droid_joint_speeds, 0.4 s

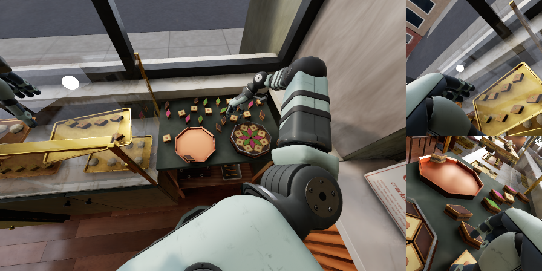R joints 111 46 -12 63 -57 -58 -55, 442 -406 40, -29 17 -94, 49 87 0, 28, tips 12 11 104, 12 68 105, 5 37 62, -9 34 55. L joints 163 30 54 105 66 -26 -19, 471 164 393, 0 0 -100, -100 0 0, 81, tips 13 10 103, 18 -89 104, 3 -89 105, -11 -90 102. Torso joints 837. Base. Head -30 58. Camera 114 -37 616, 46 -26 -85, -50 -87 0

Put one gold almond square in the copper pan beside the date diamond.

[-0.14, 0.14, 0.25, -0.19, 0.09, -0.14, 0.11, 0.65, 0.000, 0.000, 0.000, 0.000, 0.000, 0.000, 0.000, 0.000, 0.000, 0.000, 0.000, 0.000, 0.00, 0.00, 0.00, 0.00, 0.00, 0.00, 0.00, 0.00, 0.000, 0.000, 0.000, 0.000, 0.000, 0.000, 0.000, 0.000, 0.000, 0.000, 0.000, 0.000, 0.000, 0.000, 0.000, 0.000, 0.00, 0.00]
